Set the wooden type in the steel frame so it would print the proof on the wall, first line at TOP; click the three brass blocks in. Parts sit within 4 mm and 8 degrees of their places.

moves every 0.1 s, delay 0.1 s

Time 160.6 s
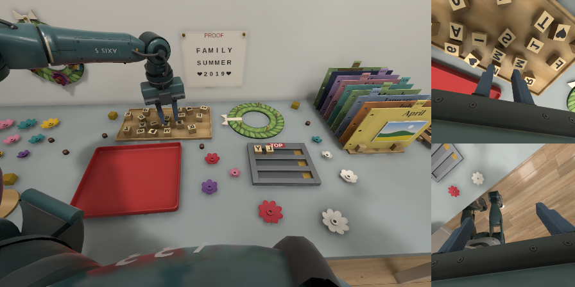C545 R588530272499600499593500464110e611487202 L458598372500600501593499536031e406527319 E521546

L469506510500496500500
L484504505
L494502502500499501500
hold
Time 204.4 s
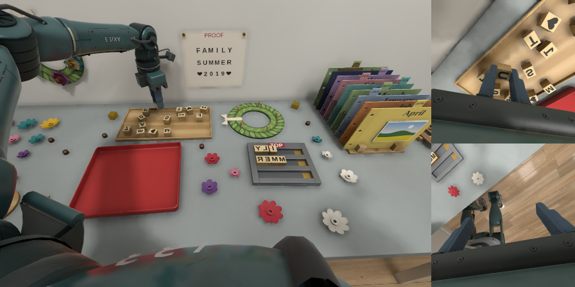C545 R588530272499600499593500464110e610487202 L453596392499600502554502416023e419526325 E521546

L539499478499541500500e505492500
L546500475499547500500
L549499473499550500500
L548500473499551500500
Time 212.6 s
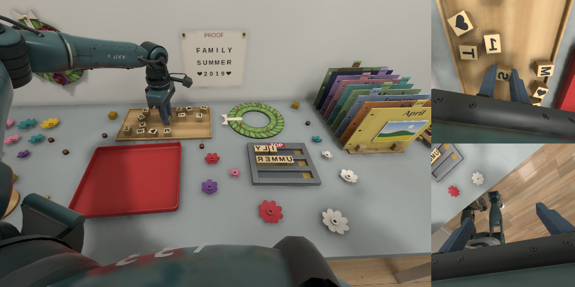C545 R588530272499600499593500464110e610487202 L459606382500600502481502402023e414529324 E521546

L500487500
L502479499500502500500
L506476497500506500500
L520483491500517500500
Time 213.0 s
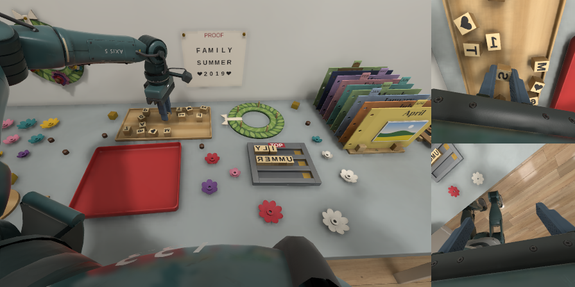C545 R588530272499600499593500464110e610487202 L460599382500600502479502402023e414526323 E521546

L535493484499529501500e513492504
L547498478499539501500e520492507
L555500474500546500500
L557500473500548500500
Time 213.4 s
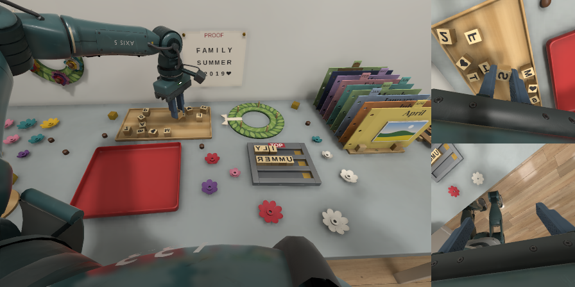C545 R588530272499600499593500464110e610487202 L476596374500600501435501424023e422524326 E521546

L557500473499549500500
L558500473499550500500
L558500472500549499500
L558500472500549499500e542499505
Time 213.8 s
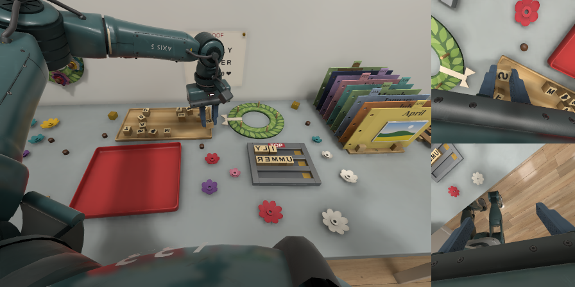C545 R588530272500600499593500464110e610487202 L502596361500600501401500490023e437524330 E521546

L558500473500550500500
L558500474500549500500
L558500473499549500500
L558500473499550499500
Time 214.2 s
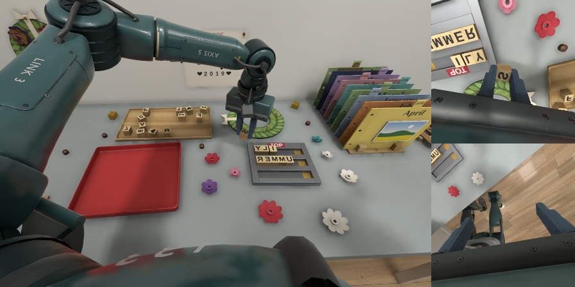C545 R588530272499600499593500464110e610487202 L528596349500600501421499561023e459526330 E521546

L557500474500549499500
L553502475500546499500
L546504478500540500500
L532503485500527499500
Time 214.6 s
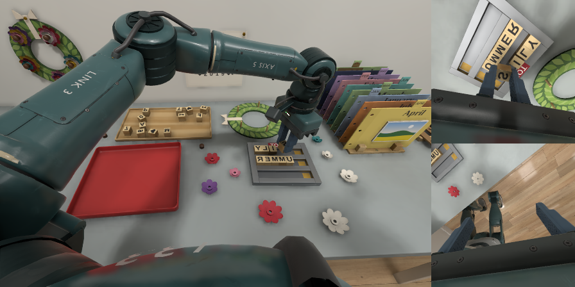C545 R588530272500600499593500464110e610487202 L553597337500600500481500598023e481531324 E521546

L517502492500514499500
L506501498500506499500
hold
hold
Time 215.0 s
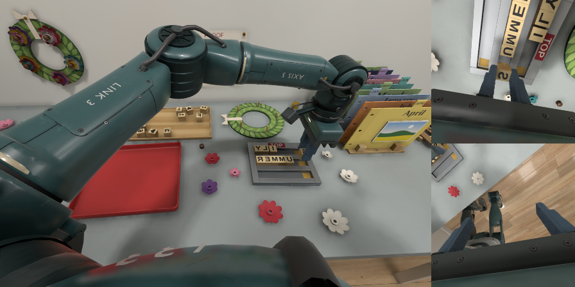C545 R588530272500600499593500464110e610487202 L560598334501600500502500600023e485532323 E521546

hold
L500498500
L499495501
L495492502
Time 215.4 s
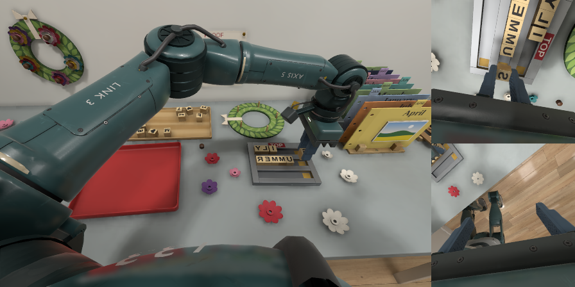C545 R588530272499600499593500464110e610487202 L559597334501600500501500600023e484531323 E521546

L489492505
L474494512500501500500
L459498519500502500500
L448500524500503500500
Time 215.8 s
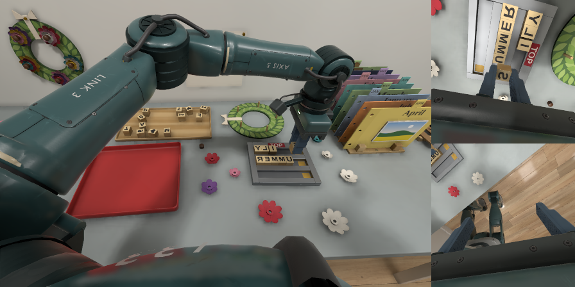C545 R588530272499600499593500464110e610487202 L548594339502600501503499600023e473529327 E521546

L444500525500503501500e449494512
L443500526500503501500e449495508
L443500526500503500500e449496504
L443500526499503500500
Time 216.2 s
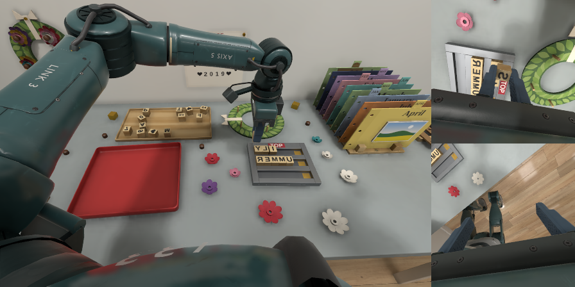C545 R588530272499600499593500464110e610487202 L523594351502600501508499600023e450527331 E521546

L443500526499502500500
L443500526500502501500
L444500526500503501500
L444500526500503500500
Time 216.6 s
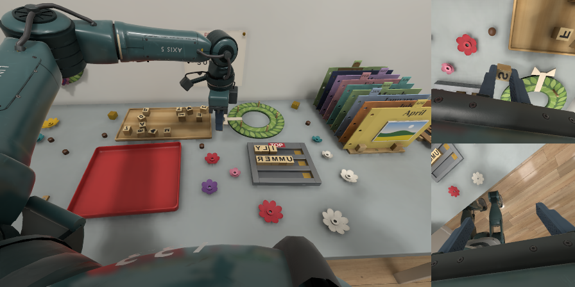C545 R588530272499600499593500464110e610487202 L498594363501600501512499599023e430528329 E521546

L443501526500503500500
L443501526500503500500
L445502526500502500500e474501489
L449508524500502500500
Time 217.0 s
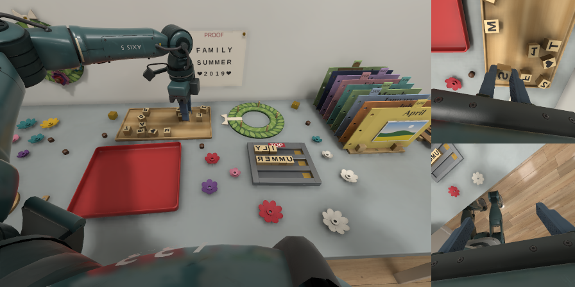C545 R588530272499600499593500464110e610487202 L472594375502600500516499599023e415530324 E521546

L455513521500502500500
L469514515500502500500
L484511508
L494511503
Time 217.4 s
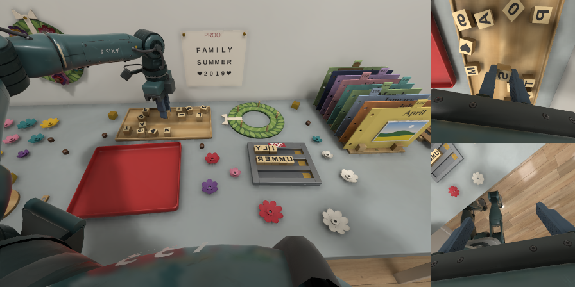C545 R588530272499600499593500464110e610487202 L458600381502600500519499598023e411533322 E521546

L498513500501500501500
L500513500
L501512500
L500509500
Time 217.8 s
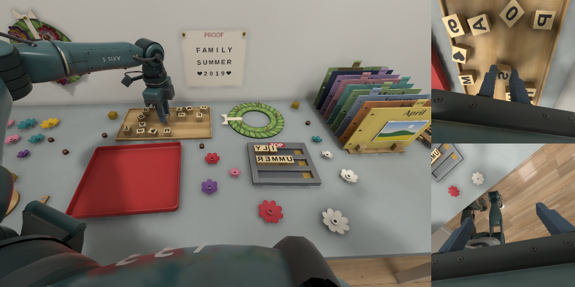C545 R588530272499600499593500464110e610487202 L458605382501600501519499598023e411535323 E521546

L500505500
hold
hold
L500503500500500500510
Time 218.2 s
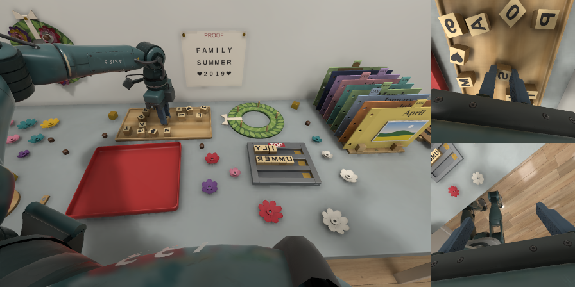C545 R588530272499600499593500464110e610487202 L458606382501600501519499598023e411535323 E521546

L500503500500500500507
hold
hold
hold
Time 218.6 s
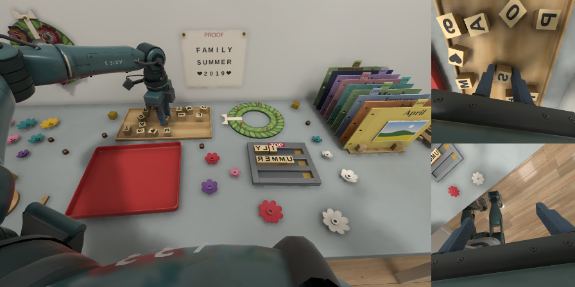C545 R588530272499600499593500464110e610487202 L458607382501600501519499598030e411536323 E521546

hold
L500492500
L500483500
L500477500
L500478500
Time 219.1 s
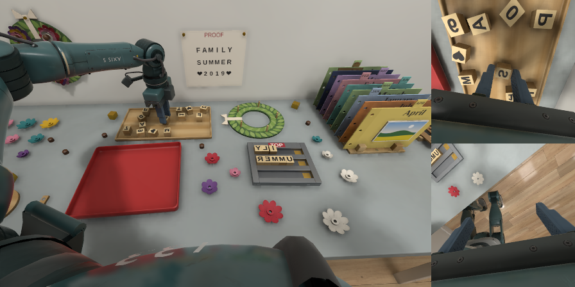C545 R588530272499600499593500464110e610487202 L458602382501600501519499598030e410534322 E521546

L501489500
L501501500500500501500
L501506500
L500505500
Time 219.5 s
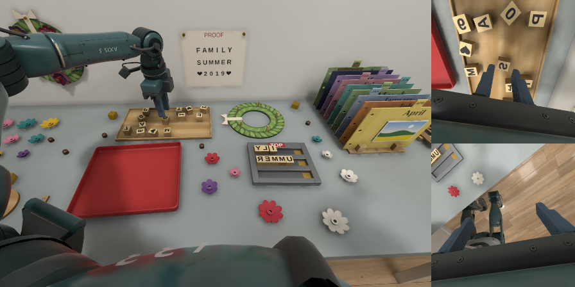C545 R588530272499600499593500464110e610487202 L458598382500600501519499598030e411533322 E521546

hold
hold
hold
L500507499
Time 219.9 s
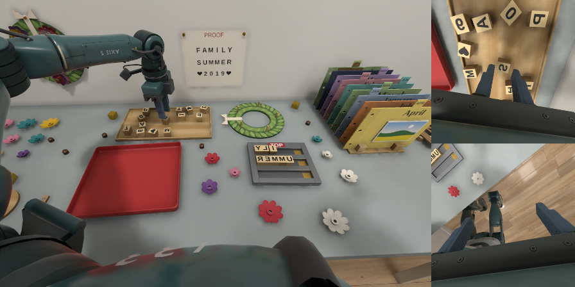C545 R588530272499600499593500464110e610487202 L458599382500600501519499598030e411533322 E521546

L500513499
L500514500
L500511500
L500507500
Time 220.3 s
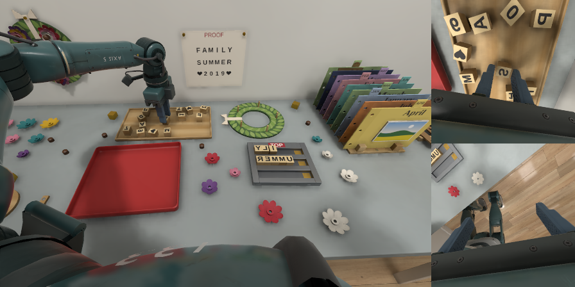C545 R588530272499600499593500464110e610487202 L458605381500600501519499598030e411535323 E521546

L500503500500500500487
L500502500
L500501500
hold
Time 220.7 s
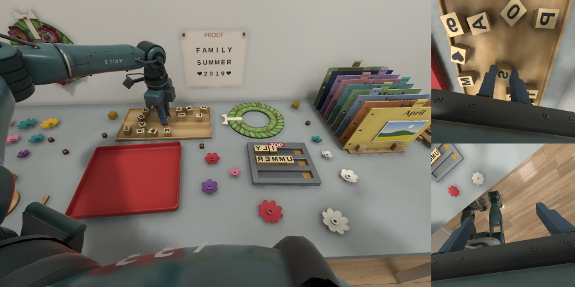C545 R588530272499600499593500464110e610487202 L458606381500600501519499598023e411536323 E521546

hold
L500501500500500500493
L500501500500500500504
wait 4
L500495500
L500488500
L502478500e499487498
L507474497e501485499
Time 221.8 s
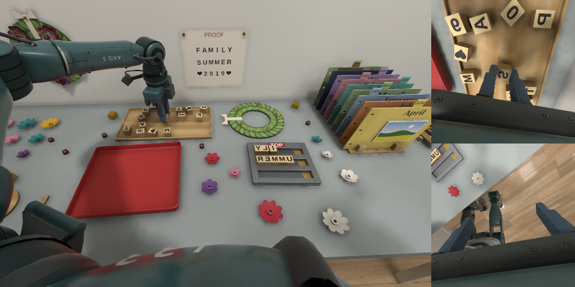C546 R588530272499600499593500464110e610487202 L458600381500600501518499598023e411533322 E521546

L520482491500499500500e505492502
L535494484500498500500e511495505
L547499478500498501500e519496509
L555499475500498500500e525497511
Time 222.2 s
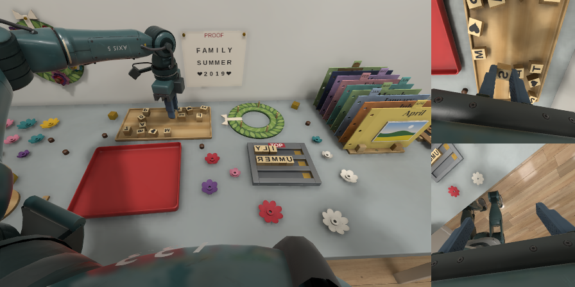C546 R588530272499600499593500464110e610487202 L472596374500600501516499599023e416530325 E521546

L558500473500497499500e530497512
L559500473500497499500e535497512
L559500473500497500500e537497510
L559500473500497500500e542498509
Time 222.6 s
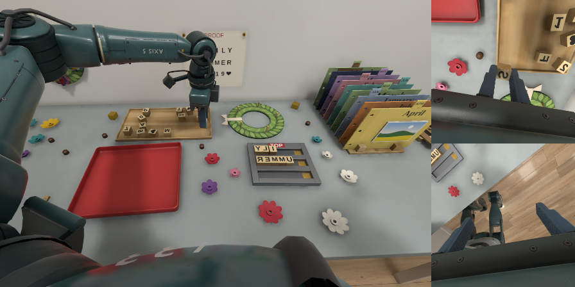C545 R588530272500600499593500464110e610487202 L498596362500600501512499599023e431529330 E521546

L558500474500497500500e543498506
L558500474500497499500e547499504
L559500473500497499500e549501501
L559500473500497500500e552501497
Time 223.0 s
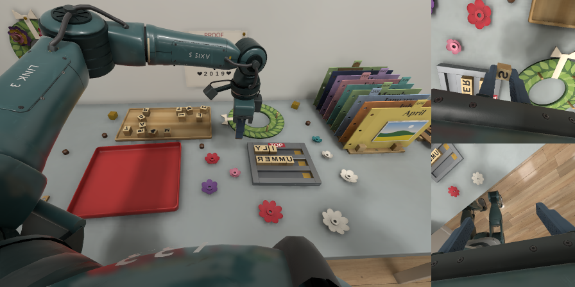C545 R588530272500600499593500464110e610487202 L525596350500600501507499600023e452528331 E521546

L558500473500497500500e553502493
L558500474500498499500e553504489
L554502476500498499500e550504485
L547503479500498499500e545507484
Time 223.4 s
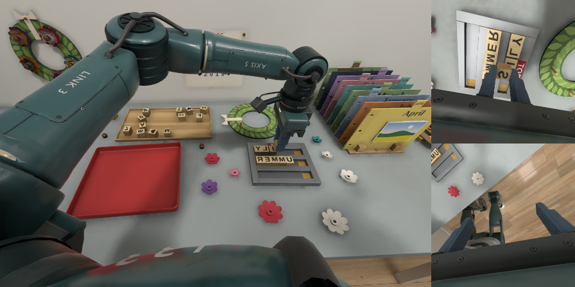C545 R588530272500600499593500464110e610487202 L550596338500600500503500600023e476530326 E521546

L532503486500498499500e530507488
L516503493
L506501497
hold
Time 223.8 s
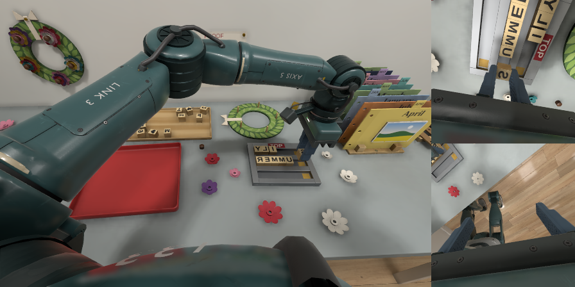C545 R588531272500600499593500464110e611487202 L559598333501600500501500600023e484532323 E521546

hold
hold
L499508501
L499515501
L497515500
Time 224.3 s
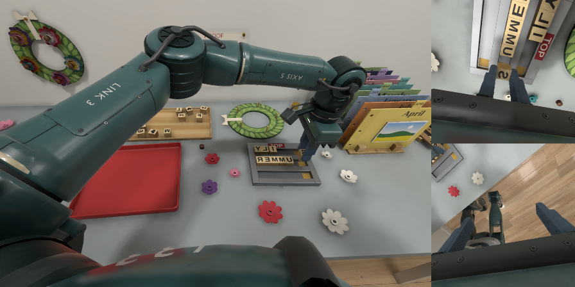C545 R588531272499600499593500464110e611487202 L559600334501600500501500600023e484534323 E521546

L494511500501500501500
L493509500
L494508500500500500500
hold
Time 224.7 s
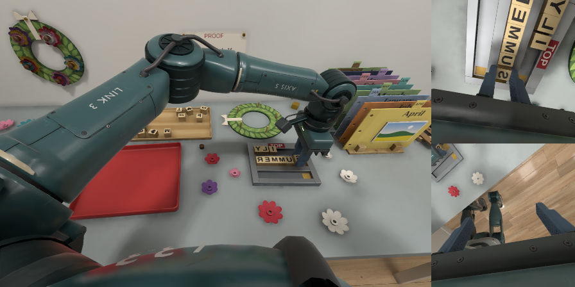C545 R588531272499600499593500464110e611487202 L557605334501600501501499600023e483535324 E521546

L499501500
hold
hold
L499500500500500500510
L499500500500500500507
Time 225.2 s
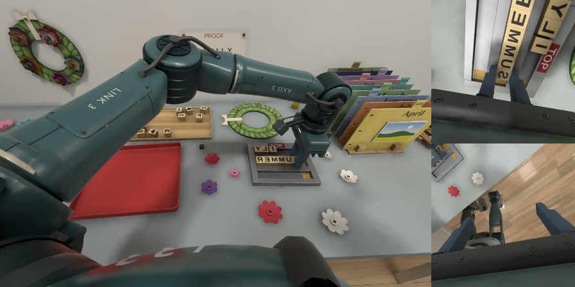C545 R588531272499600499593500464110e611487202 L556605334501600501501499600023e482535324 E521546

hold
hold
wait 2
L500492500
L500485500500499500500
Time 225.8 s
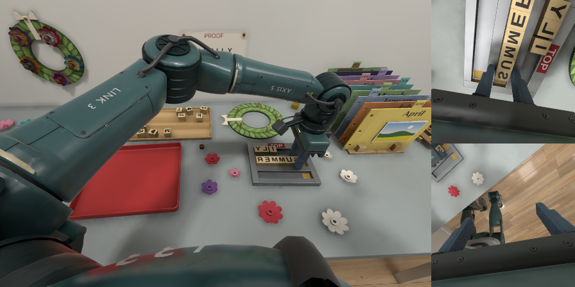C545 R588531272499600499593500464110e611487202 L556605334501600501501499600030e482535324 E521546

L497482502500496500500
L493482506500490500500
L482489514500477500500
L471497522500463500500
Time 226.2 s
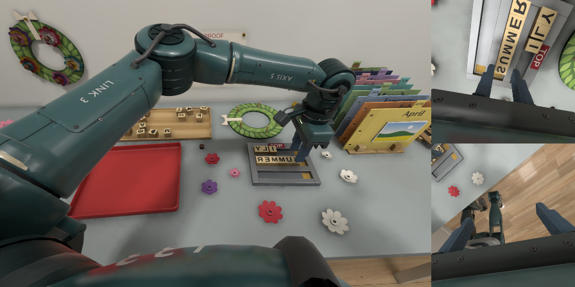C545 R588531272499600499593500464110e610487202 L554598336501600501489499599030e478531326 E521546

L464500528500454500500
L461500529500450500500
L460500529500448500500e468493507
L460500530500448500500e470493505
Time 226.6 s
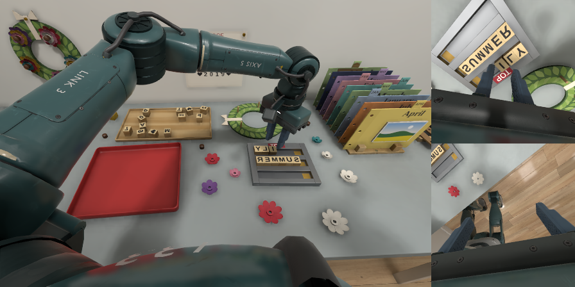C545 R588531272499600499593500464110e611487202 L538597348501600501427500568030e463528330 E521546

L460500531500448500500e471496504
L460500531500448500500e472495502
L460501530500448500500
L461500530500448500500
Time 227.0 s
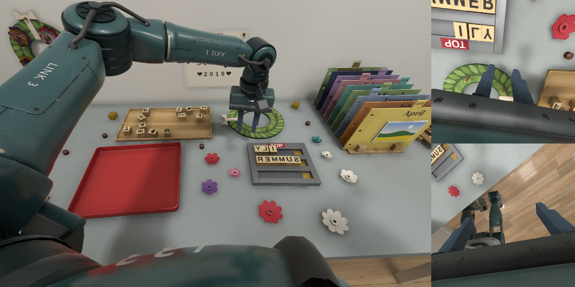C545 R588530272499600499593500464110e611487202 L520597362501600501400501495030e451526331 E521546

L461500530500448500500
L460500530500448501500
L460500531500448501500
L460500531501448500500
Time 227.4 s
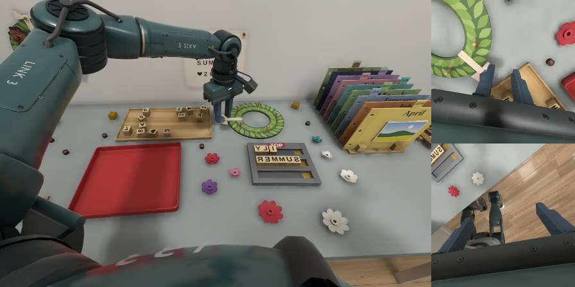C545 R588530272499600499593500464110e610487202 L502597376500600501435501424030e442526331 E521546

L461501530501448500500
L461501529500449500500
L464504528500453500500
L468506525500459500500
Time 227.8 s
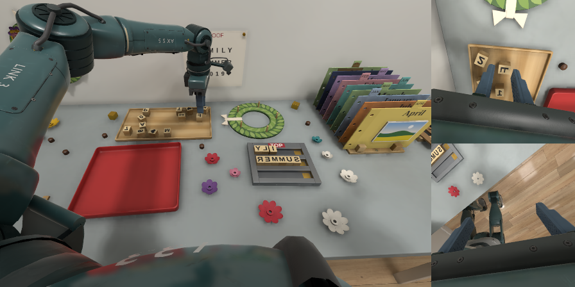C545 R588530272499600499593500464110e610487202 L485597389500600501508501400030e438528331 E521546

L478505516500472501500
L489504508501485501500
L497502503501494500500
hold
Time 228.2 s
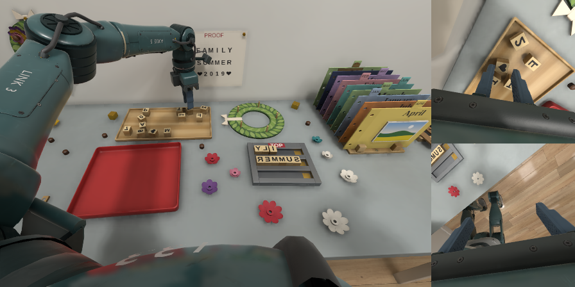C545 R588530272499600499593500464110e610487202 L476599396500600502544501410030e438530331 E521546

L500500500
hold
L500501500
L500507500
L501513500
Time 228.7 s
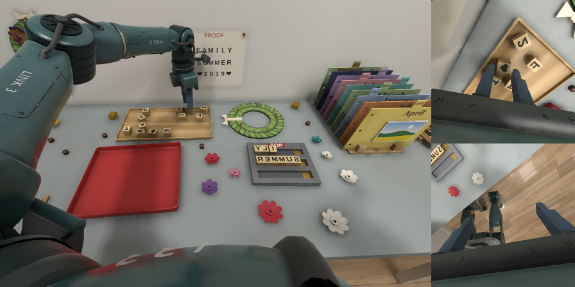C545 R588530272499600499593500464110e610487202 L476601396500600502544501410030e438531331 E521546

L501513500
L500510501
L500507500
L500504500500500500487
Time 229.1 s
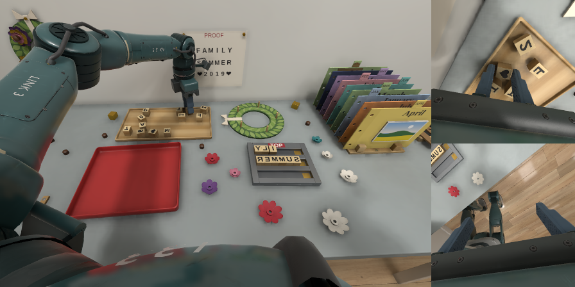C545 R588530272499600499593500464110e610487202 L477606396500600502544501410030e439534332 E521546

hold
hold
L501500500
hold
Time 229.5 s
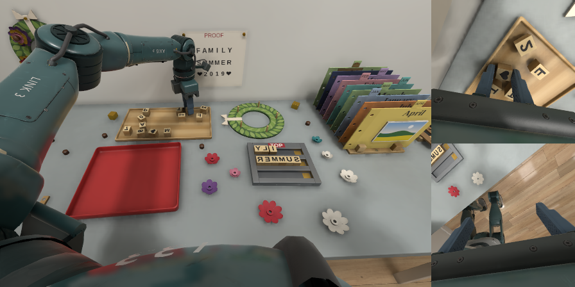C545 R588530272499600499593500464110e610487202 L477606396500600502544501410025e439534332 E521546

hold
hold
hold
L500494500499501500493
L500487500499501500504
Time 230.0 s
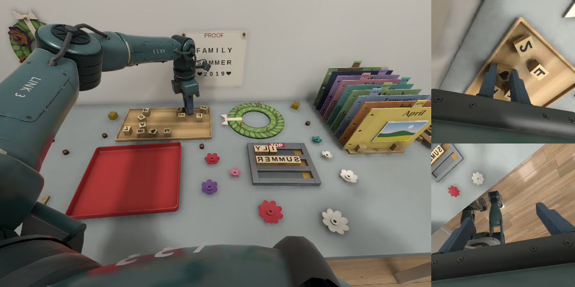C545 R588530272499600499593500464110e610487202 L477605396500600501543501410023e439534332 E521546

L501479499500502500500
L503476496500505500500e496484497
L510483487500517500500e494483497
L517493478500531500500
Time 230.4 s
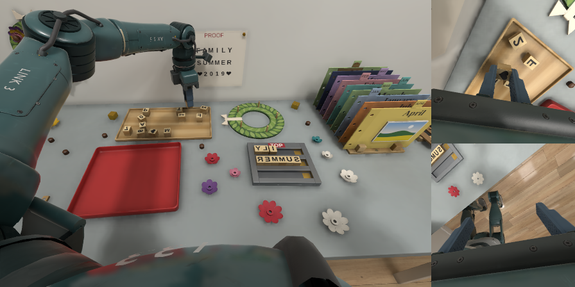C545 R588530272499600499593500464110e610487202 L479596393500600501531501405023e437527331 E521546

L523498471500543500500
L528499466499550500500
L530500463499552500500
L530500463499553500500
